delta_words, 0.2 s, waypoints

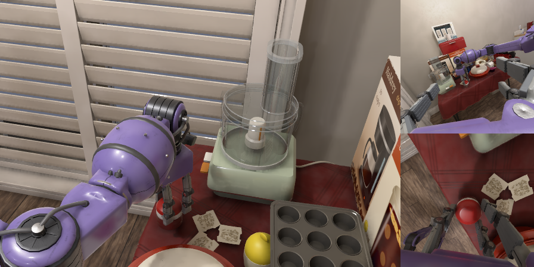R -53 671 633, 1 100 1, 65 0 -76, 55. L -513 374 811, 83 7 -56, -56 9 -82, 128. Camera 1473, 2 59 80, 100 -3 0

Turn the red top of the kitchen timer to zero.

R down 2 tipaway 0 open 18 L right 3 down 1 away 1 tipaway 0
